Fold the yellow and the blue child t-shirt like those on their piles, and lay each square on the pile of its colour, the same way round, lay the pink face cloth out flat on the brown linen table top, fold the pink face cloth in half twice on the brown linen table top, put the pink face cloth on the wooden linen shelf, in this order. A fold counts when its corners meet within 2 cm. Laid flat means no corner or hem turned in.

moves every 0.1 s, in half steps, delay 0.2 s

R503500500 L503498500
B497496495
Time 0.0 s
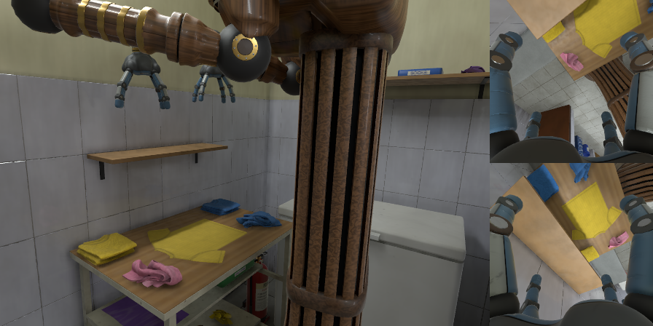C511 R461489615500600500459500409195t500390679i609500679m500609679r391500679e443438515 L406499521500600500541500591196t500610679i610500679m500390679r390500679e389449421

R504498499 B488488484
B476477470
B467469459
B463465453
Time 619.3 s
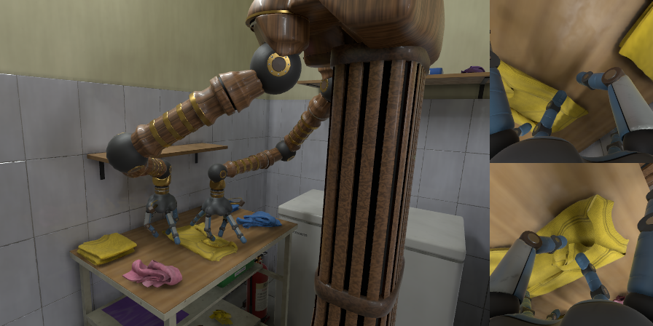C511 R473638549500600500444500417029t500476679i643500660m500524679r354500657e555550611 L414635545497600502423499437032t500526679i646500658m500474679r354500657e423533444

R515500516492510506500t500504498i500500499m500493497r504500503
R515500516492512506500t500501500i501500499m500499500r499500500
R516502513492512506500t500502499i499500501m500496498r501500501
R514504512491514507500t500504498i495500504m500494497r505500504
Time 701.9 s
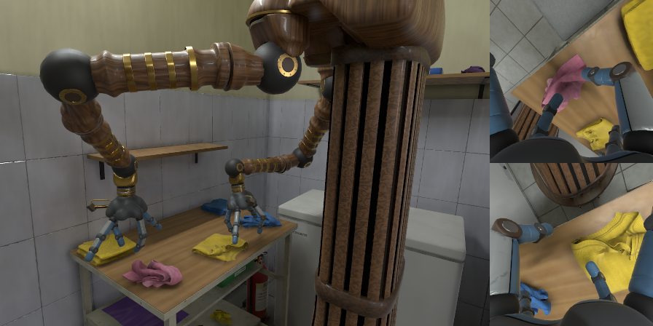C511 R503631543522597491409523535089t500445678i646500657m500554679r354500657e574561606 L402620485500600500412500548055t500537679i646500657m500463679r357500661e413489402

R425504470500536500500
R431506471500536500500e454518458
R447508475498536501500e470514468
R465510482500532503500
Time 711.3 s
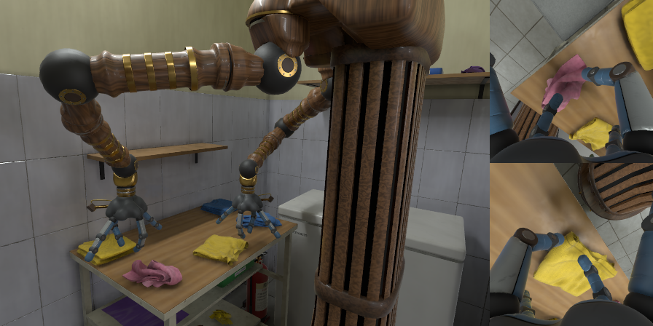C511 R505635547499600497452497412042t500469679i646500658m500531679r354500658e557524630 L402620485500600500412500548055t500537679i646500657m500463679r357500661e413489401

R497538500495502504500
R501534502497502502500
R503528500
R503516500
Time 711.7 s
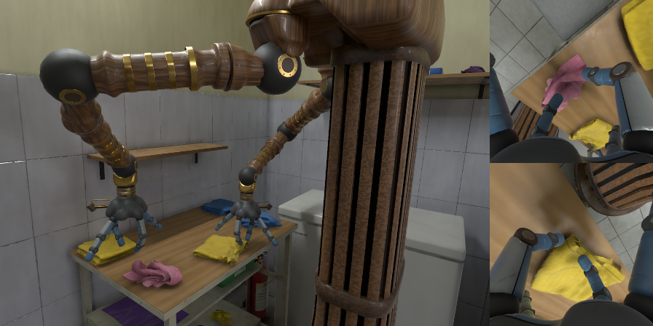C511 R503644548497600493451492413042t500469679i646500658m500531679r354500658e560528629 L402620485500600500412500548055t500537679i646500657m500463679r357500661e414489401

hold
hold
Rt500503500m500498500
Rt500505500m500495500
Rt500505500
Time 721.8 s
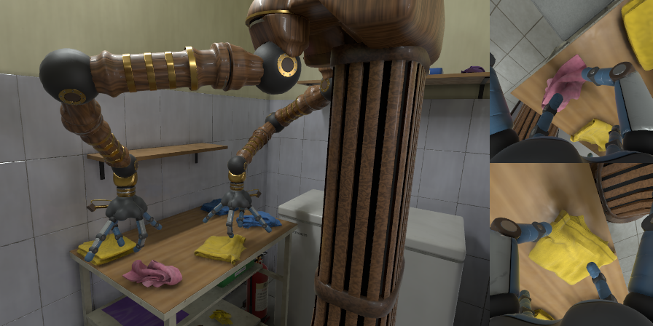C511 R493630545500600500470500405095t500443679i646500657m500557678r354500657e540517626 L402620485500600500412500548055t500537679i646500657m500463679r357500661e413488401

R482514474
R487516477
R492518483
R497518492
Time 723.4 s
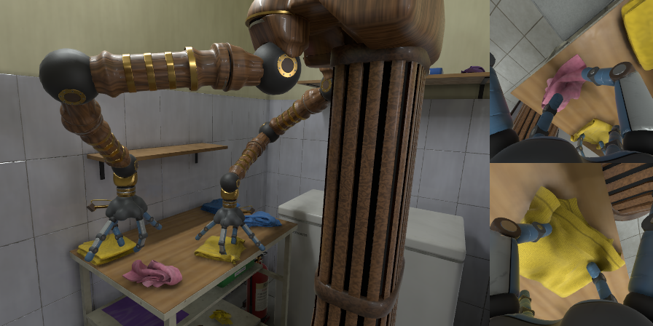C511 R487646537500600500470500405095t500443679i646500657m500557678r354500657e534528617 L402620485500600500412500548055t500537679i646500657m500463679r357500661e413489401

R513500494500508500500
R515500493500510500500
R518500494500510500500
R518500494500512500500
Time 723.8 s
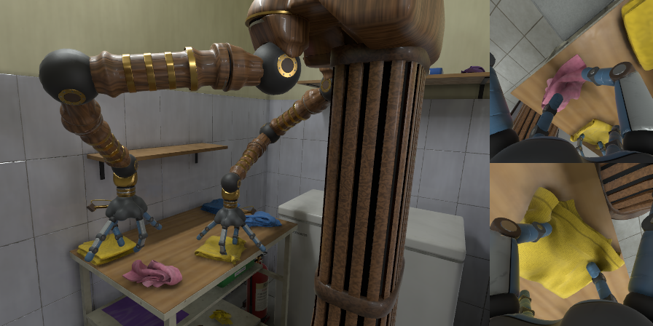C511 R489646536500600500465500406095t500443679i646500657m500557679r354500657e536530617 L402620485500600500412500548055t500537679i646500657m500463679r357500661e413489401

R519500492500512500500
R519500492501512502500
R519502492501512502500
R519502492500512500500
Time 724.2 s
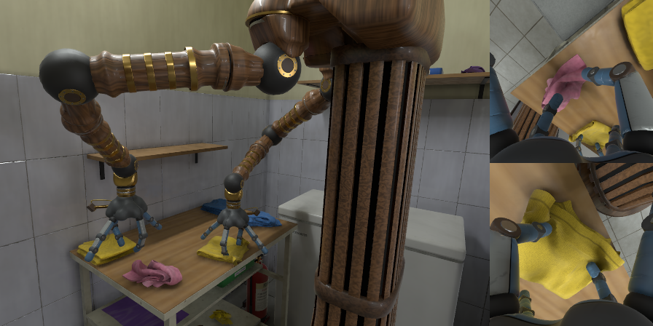C511 R492646534500600500457500410095t500443679i646500657m500557679r354500657e539533617 L402620485500600500412500548055t500537679i646500657m500463679r357500661e413489401

R519500492500512500500m501501500
R518500494500512500500t500500501
R518500494500512500500
R515500493500510500500
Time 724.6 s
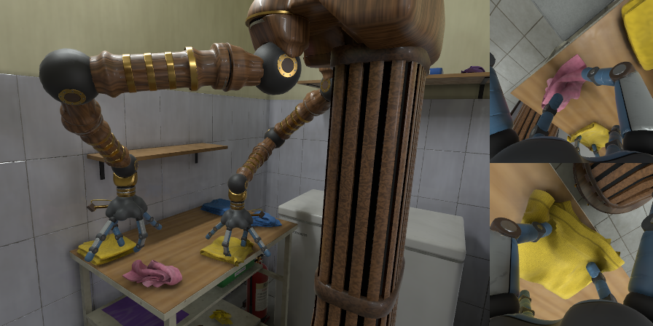C511 R496646533500600500448500414095t500443679i646500657m500557679r354500657e543536617 L402620485500600500412500548055t500537679i646500657m500463679r357500661e413489401

R513502494500508500500
R512502496500506500500
R509500498500504500500
Rt500500499
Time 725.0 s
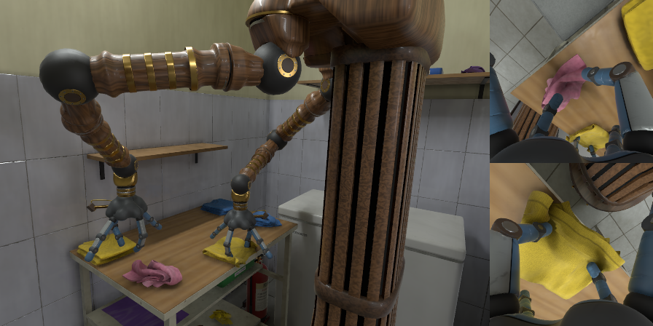C511 R499646531500600500442500418095t500443680i646500657m500558679r354500657e545538617 L402620485500600500412500548055t500537679i646500657m500463679r357500661e413489401

hold
hold
R506500498500502500500
R509500495500504500500m501500499
R511500494500504500500
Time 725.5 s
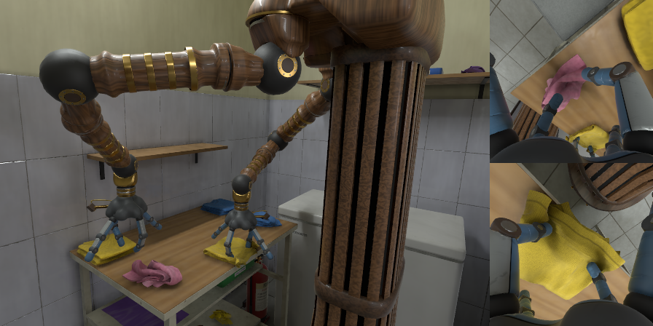C511 R499646531500600500441500419095t500443679i646500657m500558679r354500657e546538617 L402620485500600500412500548055t500537679i646500657m500463679r357500661e413489401

R511500494500506500500t500499500
R511500494500506500500
R509500495500504500500
R506500498t500502500m500497500r501500501
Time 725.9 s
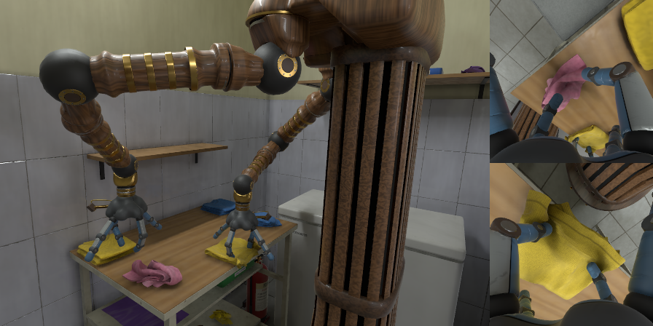C511 R501646530500600500438500422095t500443679i646500657m500557678r354500657e547540616 L402620485500600500412500548055t500537679i646500657m500463679r357500661e413489401

Rt500506499i497500503m500493499r505500505
Rt500508499i492500507m500490499r508500506
Ri491500508r508500506
R503500500i491500507m500496500r508500506
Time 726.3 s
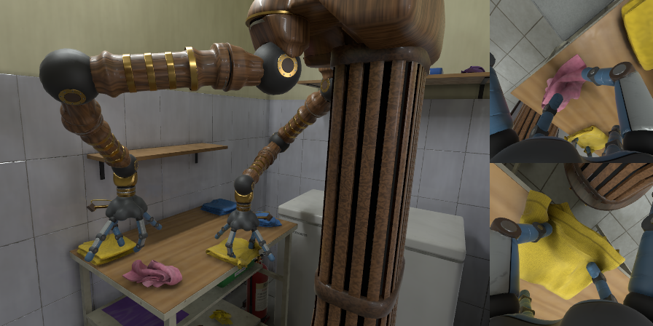C511 R502646529500600500437500422088t500446678i645500659m500554678r356500659e547540616 L402620485500600500412500548055t500537679i646500657m500463679r357500661e413489401

Rt500502500r508500506
Ri498500501m500500501
R503500500t500500501i499500500m500501501r504500502
Rr498500499
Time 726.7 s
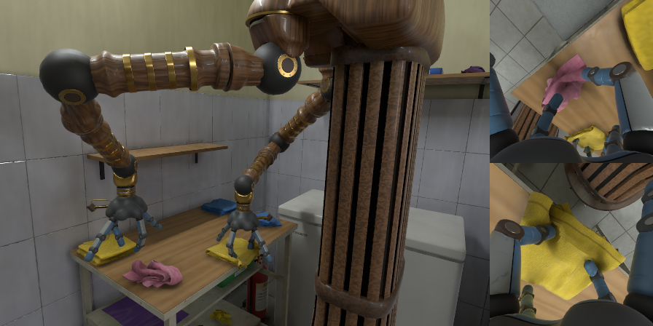C511 R502646529500600500437500422078t500451678i635500667m500548677r367500667e547540616 L402620485500600500412500548055t500537679i646500657m500463679r357500661e413489401

Ri502500499r495500496
R501500502t500501500i504500497r493500495
Ri505500497r494500496
R503496500i504500497r495500496
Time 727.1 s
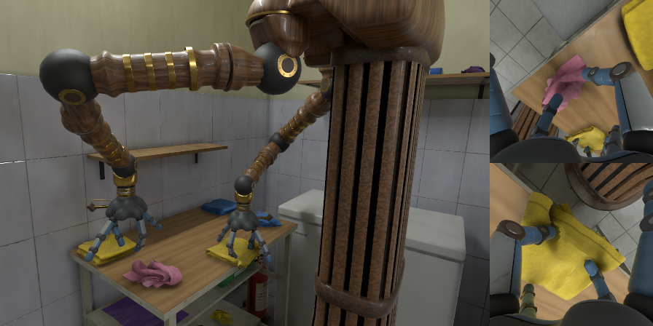C511 R502646529500600500437500422079t500451678i637500665m500549678r365500666e547540616 L402620485500600500412500548055t500537679i646500657m500463679r357500661e413489401

R503476500i504500497r496500497
R503458500i503500498r497500497
R503456500500494500500i503500497e486472511
R501462502500488500500t500493501i505500496m500507501r492500493
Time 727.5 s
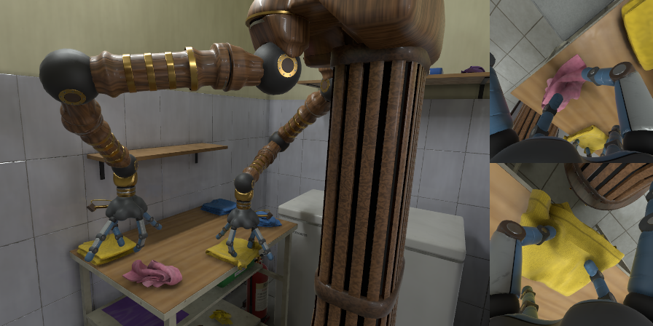C511 R502641530500600500437500422078t500451678i641500662m500549678r362500664e547539617 L402620485500600500412500548055t500537679i646500657m500463679r357500661e413489401

R502466506500482500500t500491501m500508501
R503468510499476498500i505500496
R504466518499472498500t500497500i504500496
R504466525500472500500i502500498r496500496
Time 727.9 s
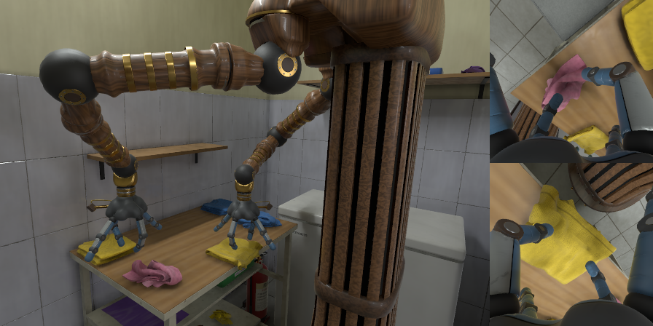C511 R502634531500600500448500415093t500443679i644500660m500556679r357500660e544531621 L402620485500600500412500548055t500537679i646500657m500463679r357500661e413489402

R506468531500472500500
R507472538500470500500
R506474543500470500500
R507476551502472499500r496500496
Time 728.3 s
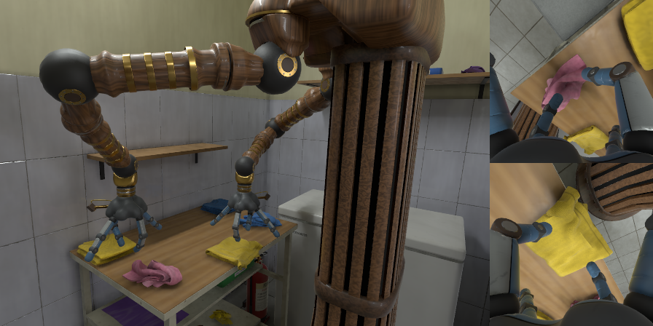C511 R502627537500600500469500405094t500443679i646500658m500557679r357500660e542520626 L402620485500600500412500548055t500537679i646500657m500463679r357500661e413489402

R508480555499472498500
R508482558499472498500
R508486562500474500500
R510490564500476500500e519438524
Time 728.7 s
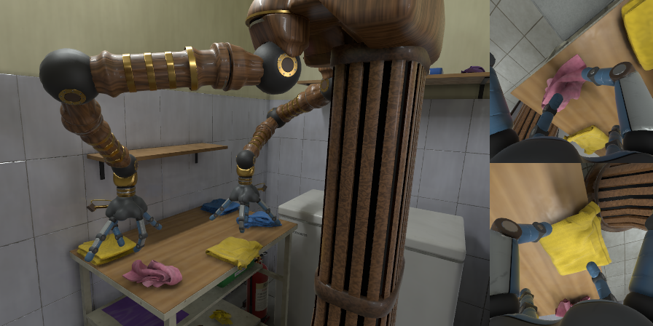C511 R503622549500600500491500400094t500443679i646500658m500557679r357500660e546506633 L402620485500600500412500548055t500537679i646500657m500463679r357500661e414489401

R508492562500476500500
R506494559500478500500
R507496553500482500500
R508498545500486500500
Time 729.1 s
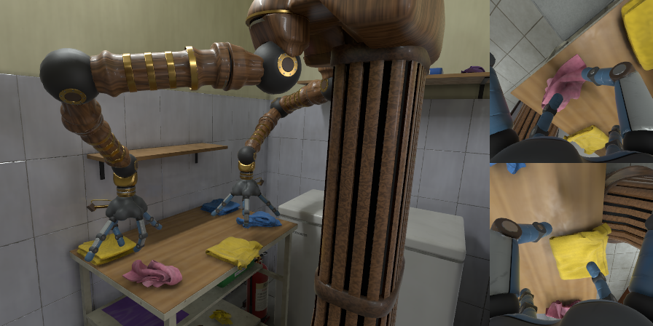C511 R504621563500600500509500400094t500443679i646500658m500557679r357500660e550494638 L402620485500600500412500548055t500537679i646500657m500463679r357500661e414488401

R506498523
hold
hold
hold
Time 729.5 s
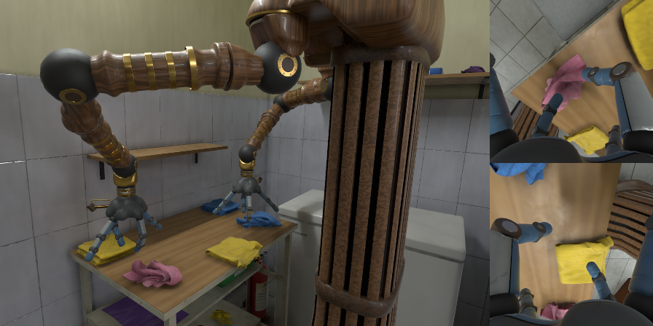C511 R505620569500600499516499401094t500443679i646500658m500557679r357500660e553490639 L402620485500600500412500548055t500537679i646500657m500463679r357500661e414488401

R503500500
Rt500499500m500501500
Rt500491502i494500505m500510502r501500501
Rt500477504i483500513m500527504r514500510
Rt500459502i477500516m500537502r524500515
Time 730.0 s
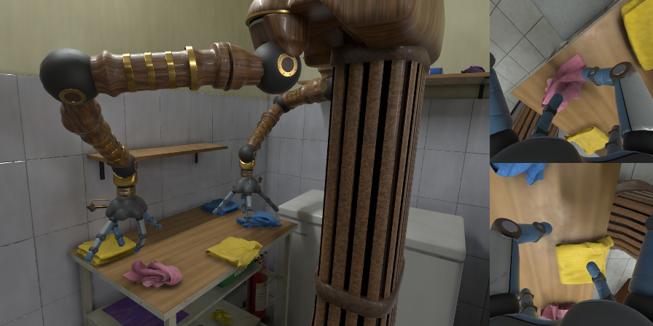C511 R505620569500600500515500401095t500442679i646500658m500557679r357500660e553490639 L402620485500600500412500548055t500537679i646500657m500463679r357500661e414488401

Rt500460499i472500516m500538499r530500516
Rt500473497i481500510m500525497
Rt500487497i486500506m500518497
Rt500494498m500509497
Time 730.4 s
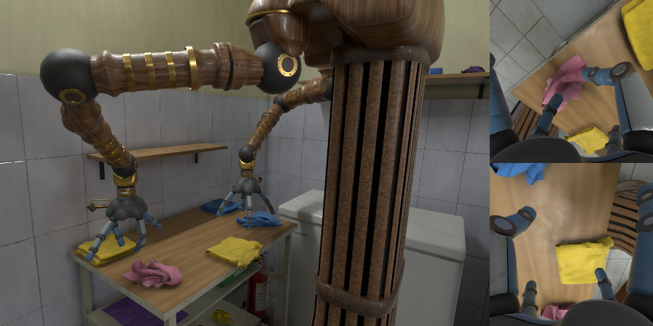C511 R505620569500600500515500401179t500399682i619500675m500597682r383500676e553490639 L402620485500600500412500548055t500537679i646500657m500463679r357500661e414488401

Ri496500501
Rt500497499 Lm500499500r497500497
Rt500500499 Lt500510504i495500504m500489503r501500500
Lt500529506i484500512m500470505r511500508
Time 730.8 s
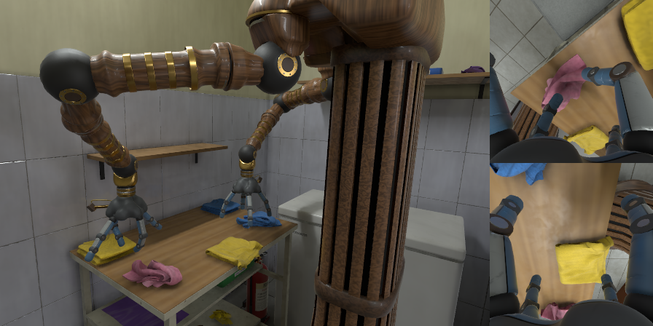C511 R505620569500600500515500401195t500390679i610500679m500609679r390500679e553490639 L402620485500600500412500548055t500537679i646500657m500463679r357500661e414488401

Rt500501500 Lt500553505i474500517m500453506r519500512
Lt500559498i473500516m500447500r525500513
Lt500539495i477500511m500461496
Lt500521494i487500506m500471493
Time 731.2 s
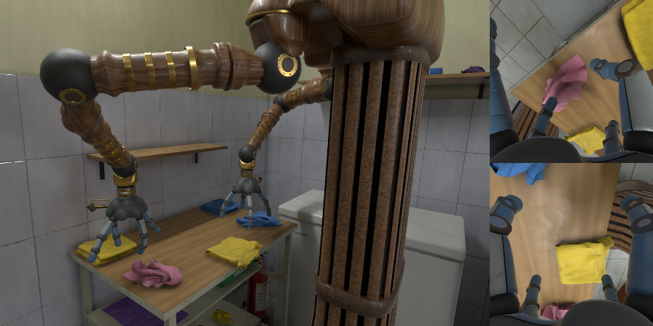C511 R505620569500600500515500401195t500390679i610500679m500610678r390500679e553490639 L402620485500600500412500548130t500577686i627500671m500428686r376500674e414488401

Lt500508497r504500500
Lt500505498
Lt500503499r501500500
B493500500
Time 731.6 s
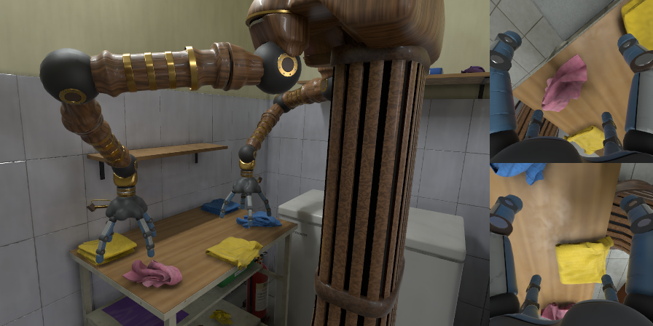C511 R505620569500600500515500401195t500390679i610500679m500610678r390500679e553490639 L402620485500600500412500548196t500608679i610500679m500392679r390500679e414488401

Lt500500501 B480499500
Lt500499500 B466498500
R511494494 B454497499
B446496499
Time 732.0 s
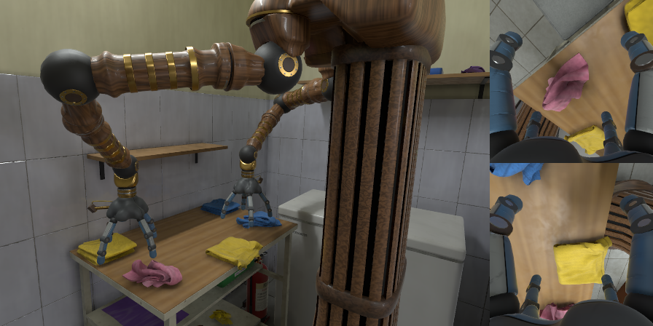C511 R509621566501600499515499401195t500390679i610500679m500610678r390500679e560490635 L406621483501600500412501548196t500610679i610500679m500391679r390500679e420488397

B443496499
B444496500
B450497500
B460498500
